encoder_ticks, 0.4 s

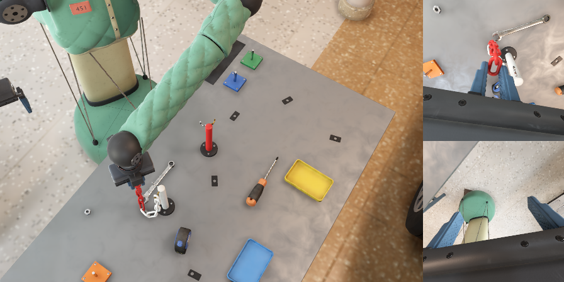R joints -6 124 21 129 124 -78 44, 526 -369 335, 0 0 -100, 0 -100 0, 110. L joints 113 12 -113 87 -66 74 65, 797 -123 187, 0 0 -100, 5 100 0, 20. Torso joints 618. Base. Camera 1349 -173 1397, -42 22 -88, 45 89 1
1978,3462,2289,3515,3463,1156,2547,110,3339,2180,763,3037,1301,2891,2782,20,618,0,0,2048

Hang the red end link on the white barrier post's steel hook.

1977,3461,2288,3515,3462,1156,2546,110,3365,2208,733,3073,1315,2872,2921,0,618,0,0,2048
